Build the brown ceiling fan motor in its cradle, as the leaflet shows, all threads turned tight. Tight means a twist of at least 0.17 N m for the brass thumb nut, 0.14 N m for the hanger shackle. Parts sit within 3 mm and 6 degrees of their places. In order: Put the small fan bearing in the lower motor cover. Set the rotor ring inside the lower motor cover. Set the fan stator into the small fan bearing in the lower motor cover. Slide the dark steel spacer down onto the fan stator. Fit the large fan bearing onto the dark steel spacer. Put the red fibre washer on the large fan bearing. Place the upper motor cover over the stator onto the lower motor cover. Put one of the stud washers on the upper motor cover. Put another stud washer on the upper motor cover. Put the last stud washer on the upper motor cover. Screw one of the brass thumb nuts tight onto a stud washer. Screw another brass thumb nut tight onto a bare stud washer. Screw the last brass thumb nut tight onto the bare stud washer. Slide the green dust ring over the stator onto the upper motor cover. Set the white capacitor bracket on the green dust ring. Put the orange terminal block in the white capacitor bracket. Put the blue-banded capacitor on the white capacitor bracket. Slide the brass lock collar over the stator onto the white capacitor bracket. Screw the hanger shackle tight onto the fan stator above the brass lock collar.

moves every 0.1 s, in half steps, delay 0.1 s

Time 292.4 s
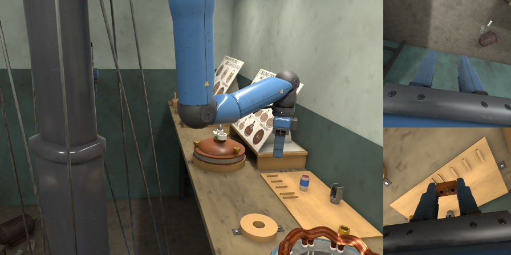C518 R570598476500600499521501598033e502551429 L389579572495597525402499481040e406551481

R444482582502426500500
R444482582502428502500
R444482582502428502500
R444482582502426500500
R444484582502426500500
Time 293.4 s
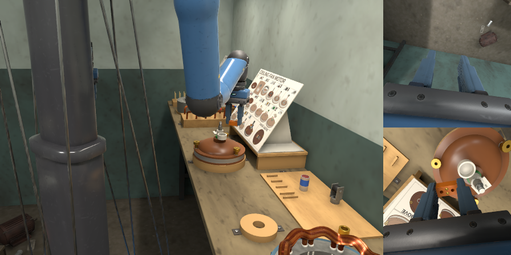C518 R539587525500600499404501528033e507548450 L389579572495597525402499481040e406551481

R455486562502442500500
R465490545500454500500
R477496528500464500500
R486502515502472500500
R489514514502484500500
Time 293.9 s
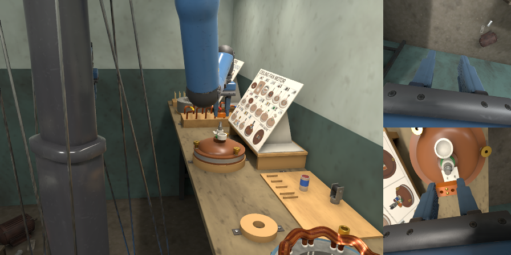C518 R530585537500600500401500486033e507545459 L389579572495597525402499481040e406551481

R489528514
R492544508
R496554501
R497544497
R499528496
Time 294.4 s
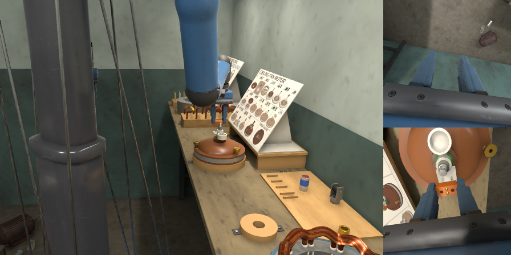C518 R529596540500600500401500484033e506545459 L389579572495597525402499481040e406551481

R499514496
hold
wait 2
R498502498
R498504498
R499508496
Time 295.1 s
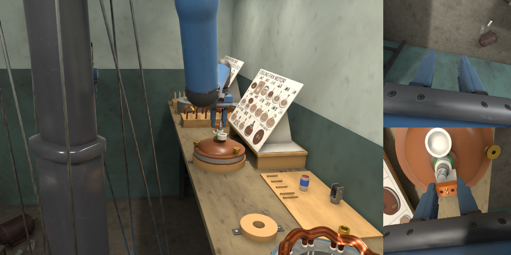C518 R529598540500600500401500484033e506545459 L389579572495597525402499481040e406551481

R499510496
R499510496
R498508498
R498508498
R498510498
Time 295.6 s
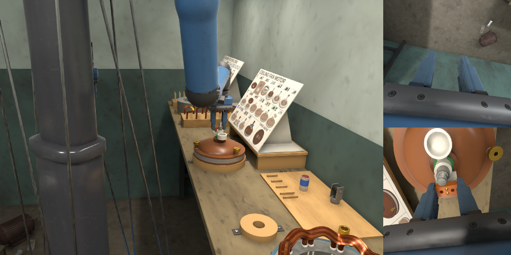C518 R529600540500600500401500484033e506545459 L389579572495597525402499481040e406551481

R498510498
R498508498
R498506498
hold
hold
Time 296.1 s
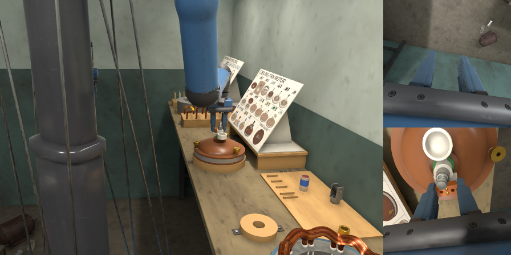C518 R529602540500600500401500484033e506545459 L389579572495597525402500481040e406551481

R499500496
hold
R498500498
hold
R498500498500500500510
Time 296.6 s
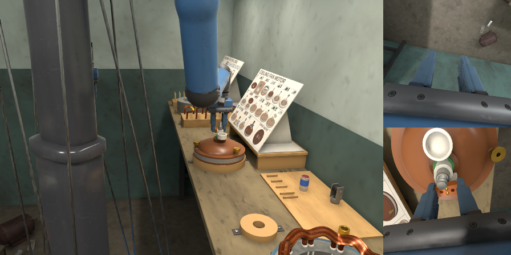C518 R529602540500600500401500484033e506545458 L389579572495597525402499481040e406551481

R498500498500500500509
hold
hold
hold
hold
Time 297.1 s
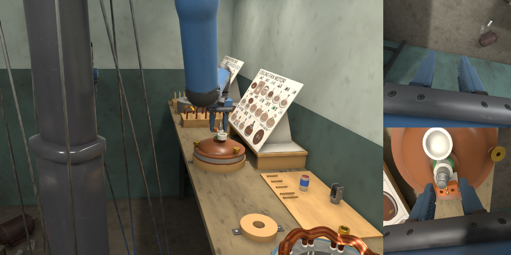C518 R529602540500600500401500484042e506545459 L389579572495597525402499481040e406551481

R499494496
R498478498
R499460494
R507438489
R514434483500500500503
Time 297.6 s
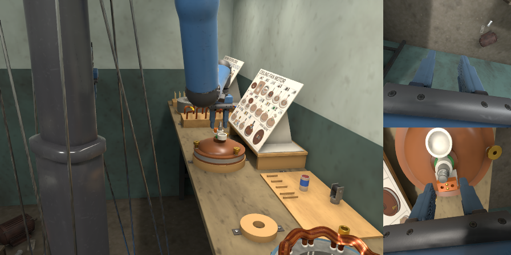C518 R529597540500600500401500484042e506545459 L389579572495597525402499481040e406551481

R519454478500502500500
R525476473500508500500
R533490464500522500500
R546502451500534500500
R564516435500540500500
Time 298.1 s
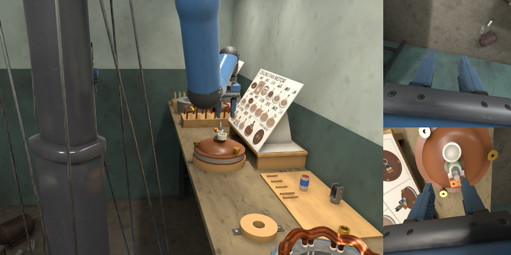C518 R536586533500600501400500492045e508546456 L389579572495597525402500481040e406551481

R580526422500542500500
R585532415498544500500
R586532411498544500500
R588532411500544500500
R588532413500544498500
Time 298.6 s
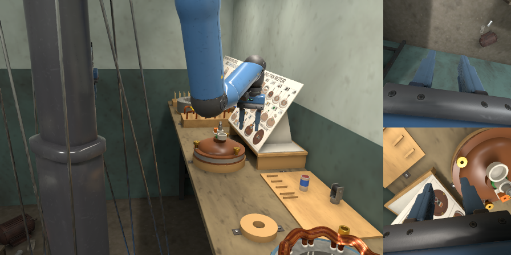C518 R557592512500600500405500533045e510549444 L389579572495597525402500481040e406551481

R588532413498544498500
R588532411498544500500
R590530414500544498500
R585530417500542498500
R572526426498538500500
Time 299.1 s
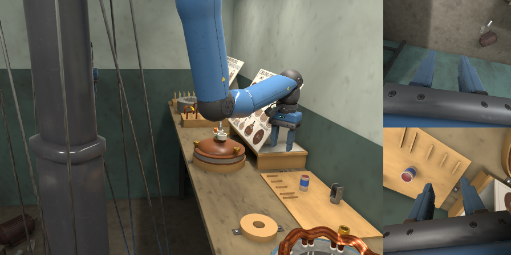C518 R582601488500600500428500569045e515549438 L389579572495597525402500481040e406551481

R558520444498530500500
R540516462498520498500
R522520476500514498500
R511536486
R507546489
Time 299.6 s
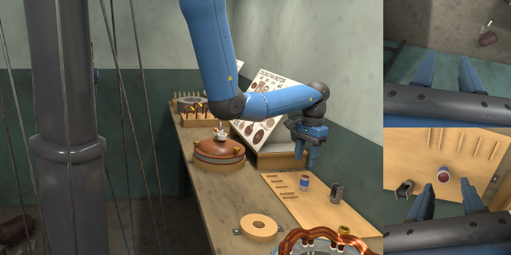C518 R596607475500600500448500585045e521547437 L389579572495597525402499481040e406551481

R501542494
R498530498
R498514498
hold
hold
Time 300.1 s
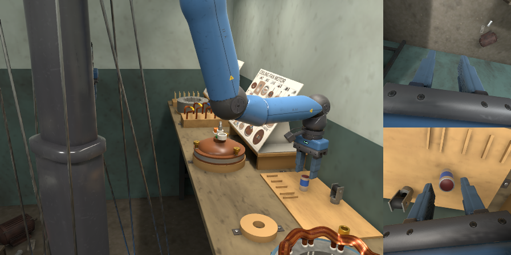C518 R597616474500600500448500586045e522547437 L389579572495597525402499481040e406551481

R497514497
R497528497
R497530497
R498524498
R498512498
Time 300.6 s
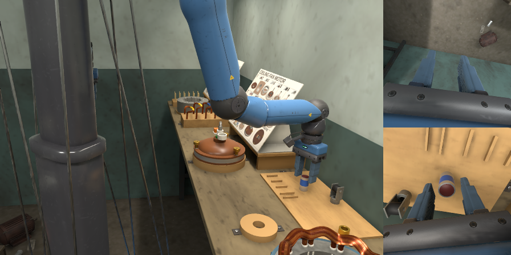C518 R597621474500600500448500586045e523547438 L389579572495597525402499481040e406551481

hold
R497500495498500500476
hold
R498500498
hold
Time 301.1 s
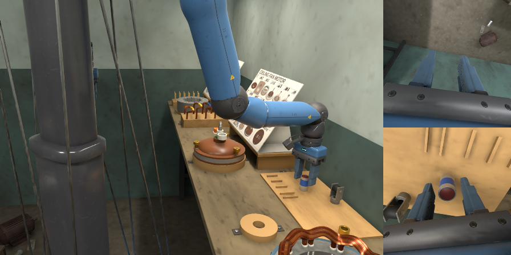C518 R597622473500600499448501585045e523547438 L389579572495597525402499481040e406551481

hold
hold
hold
R498500498502502500494
hold
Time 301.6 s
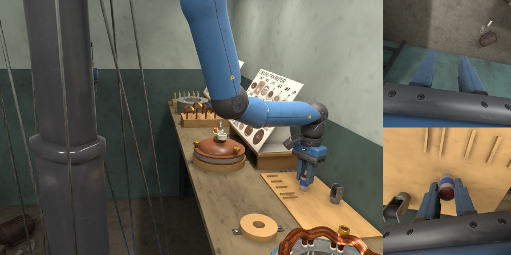C518 R597622473500600499448501586026e523547438 L389579572495597525402499481040e406551481

R498500498500500498500
hold
hold
R498482498
R496464499
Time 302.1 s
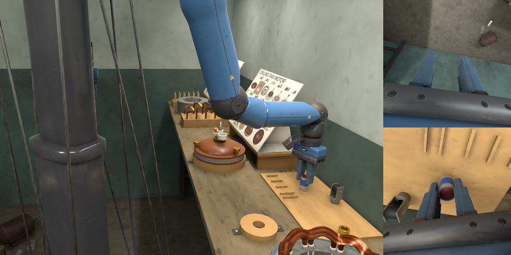C518 R597622473501600500449501586026e523547438 L389579572495597525402499481040e406551481

R487460505500496500500
R474464515500492500500
R454466529500486500500
R436466545500478500500
R419462557500472500500
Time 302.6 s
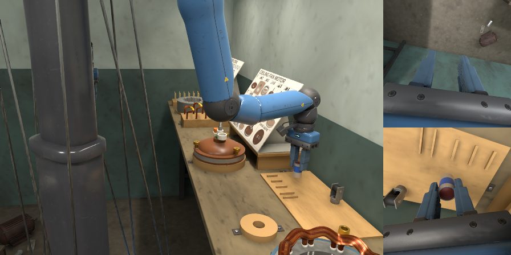C518 R589611479501600500441501581026e518548437 L389579572495597525402499481040e406551481

R409456565502468500500
R404456568502468500500
R402456570502468500500
R402454570502466500500
R403454572502466500500
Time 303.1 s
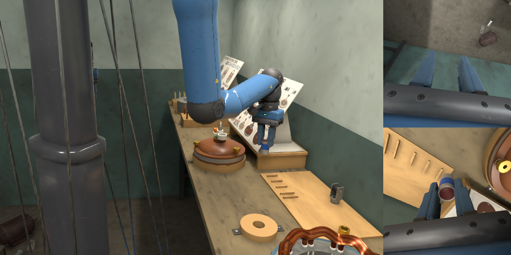C518 R562597500502600501418501557026e506550436 L389579572495597525402499481040e406551481

R403454572504468501500
R404454570504468501500
R411458566504470499500
R421464558502474498500
R441476542502480500500
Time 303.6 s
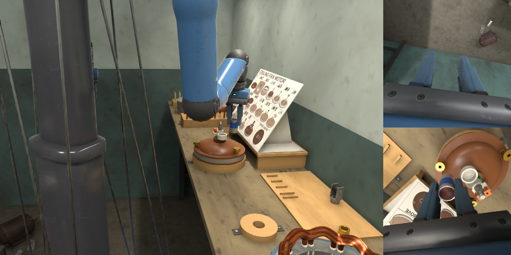C518 R539586518503600504406501533026e504550441 L389579572495597525402499481040e406551481

R461488528502486500500
R478510514502492502500
R490528506500498502500
R496534499495500503500
R497526495491500502500
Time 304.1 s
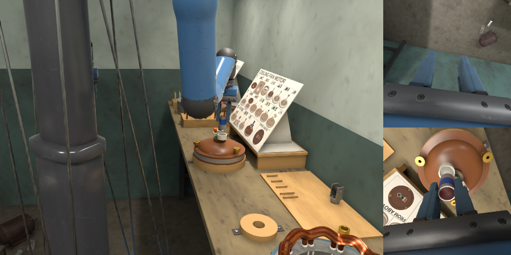C518 R531587524501600504403500524026e504549445 L389579572495597525402499481040e406551481

R497514495494500501500
hold
hold
hold
hold
R501504496
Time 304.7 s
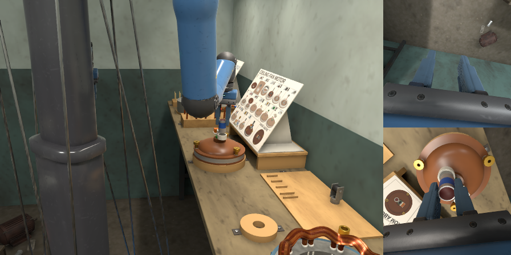C518 R531590524501600500403501524026e504549446 L389579572495597525402499481040e406551481

R501506494
R499508494
R498508498
R498510498
R498510498
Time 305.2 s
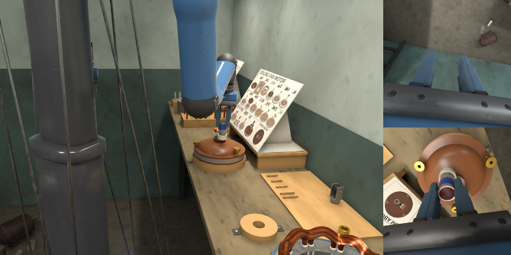C518 R532591523501600500403501524026e504549445 L389579572495597525402499481040e406551481

R498510498
R498510498
R498510498
R498510498
R498510498
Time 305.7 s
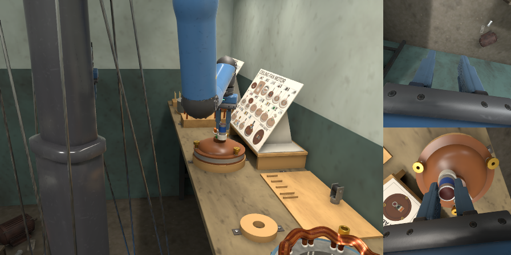C518 R532594523501600500403501524026e504549445 L389579572495597525402499481040e406551481

R498510498
hold
R499500496 L498500498
hold
R498500498
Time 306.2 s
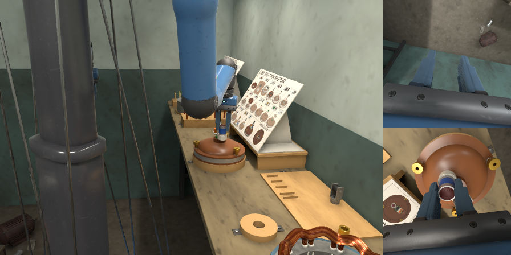C518 R532595523501600500403501524026e504549444 L389579572495597525402500481040e406551481

L498502498
hold
hold
R498500498500500500510
R498500498500500500508
hold
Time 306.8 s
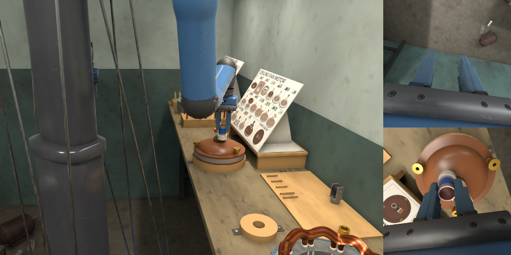C518 R532595523501600500403501524026e504549445 L389579572495597525402499481040e406551481

hold
R498498498
R498484500504500499500
R500466498509500498500
R504454491507500497500
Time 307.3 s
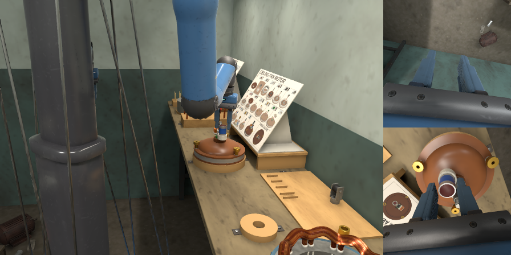C518 R532591523501600503403501524034e504549444 L389579572495597525402499481040e406551481

R510452482502500498509
R514468476502506498500
R517488471502512500500
R526506457500518500500
R538516443500526500500
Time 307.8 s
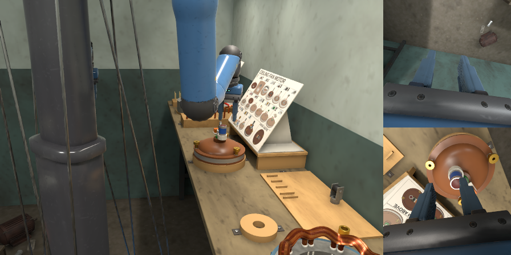C518 R536584518502600505405500530043e504550441 L389579572495597525402499481040e406551481

R548526423498532502500
R558532407498536502500
R564534402498536502500
R566536400498538502500
R568536401498538502500
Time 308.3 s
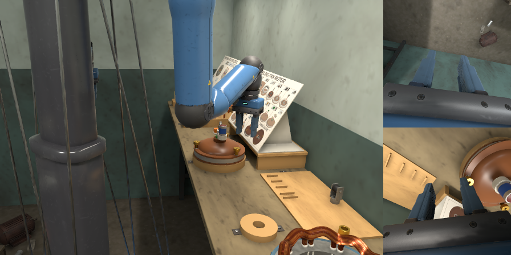C518 R551591495502600503419499559043e500551429 L389579572495597525402500481040e406551481

R566536400496538501500
R566538400496538501500
R568536401498538500500
R568536401498538500500
R566536398498538500500
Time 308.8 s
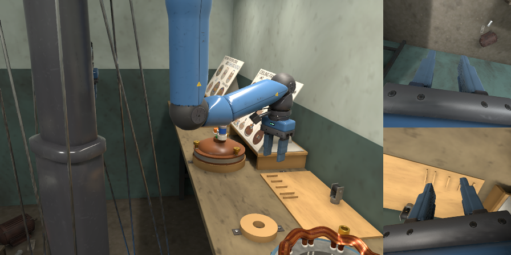C518 R571602465500600501449499586043e497551426 L389579572495597525402500481040e406551481

R568536399498538500500
R570536401498538500500
R570534401498538500500
R568534401498536500500
R568534403498536500500
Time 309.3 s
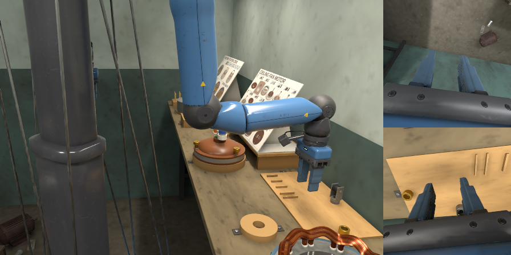C518 R589612438499600501483499599043e508551427 L389579572495597525402500481040e406551481

R565532406498536498500
R553526420498530498500
R541520440498522500500
R528516459500516500500 L497502497
R516516475500510500500
